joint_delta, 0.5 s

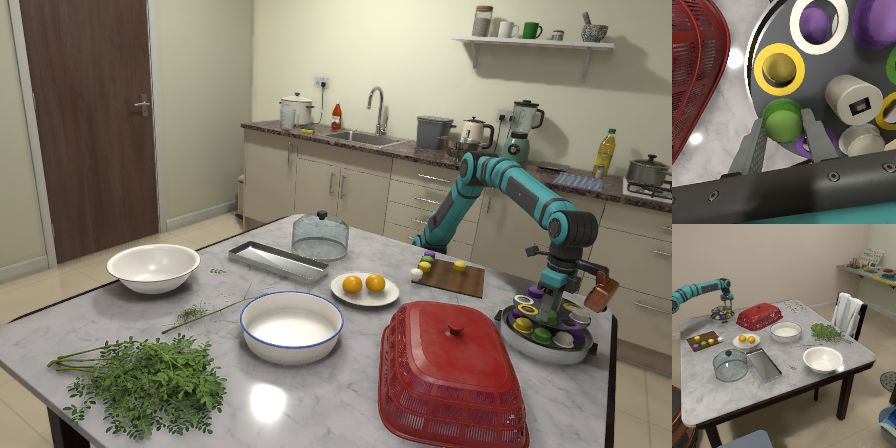R joints -40 33 62 0 84 -37, 766 589 116, 0 0 -100, -98 22 0, 38. Base. Camera 1876 662 654, -79 -51 -34, -57 82 9

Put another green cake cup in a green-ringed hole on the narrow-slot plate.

R500501501500499500515 B500500500
